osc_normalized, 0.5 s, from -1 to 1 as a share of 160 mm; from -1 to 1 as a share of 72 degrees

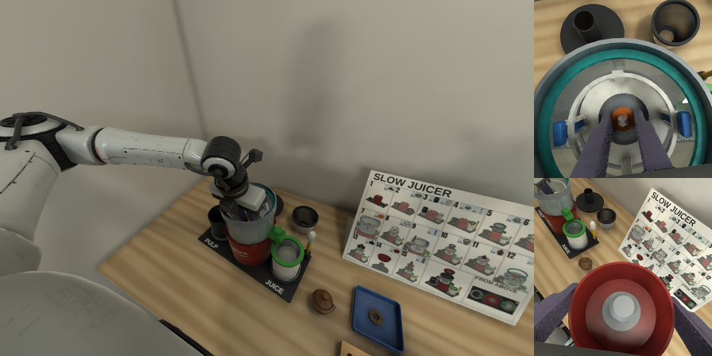R 296 -275 409, 44 36 -82, 64 -77 0, 123. L 422 238 156, 24 0 -97, -2 -100 0, 31. Base. Camera 147 39 585, 70 35 -62, 45 -89 0

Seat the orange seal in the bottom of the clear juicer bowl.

[0.000, 0.000, 0.000, 0.000, 0.000, 0.000, -0.77, 0.000, 0.000, 0.000, 0.000, 0.000, 0.000, 0.36, 0.000, 0.000, 0.000]
